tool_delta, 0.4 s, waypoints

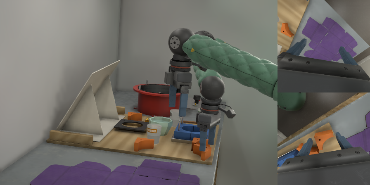R 281 512 1597, 1 100 0, -48 0 -88, 78. L 144 342 1425, 0 100 0, 19 0 -98, 110. Base. Camera 576, 1 21 98, 100 -7 0

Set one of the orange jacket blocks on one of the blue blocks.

R499500529499499500460 L500500500500500500500 B500500500
